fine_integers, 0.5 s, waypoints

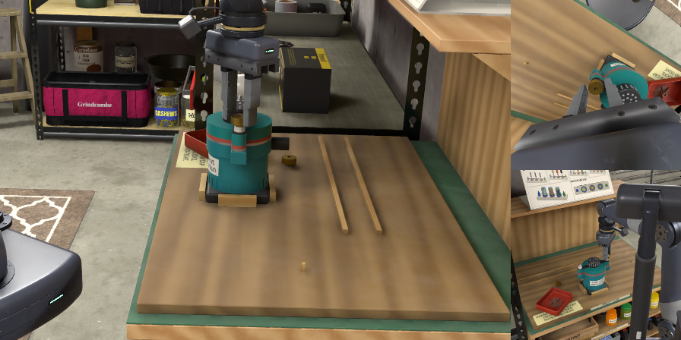R 390 274 169, 0 -1 -100, -97 23 0, 34. Camera 1040 -715 525, -50 79 -35, 84 54 3
38981,27355,16851,19471,-24591,79,3381

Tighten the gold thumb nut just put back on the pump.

38993,27381,16856,19497,-24563,85,1180
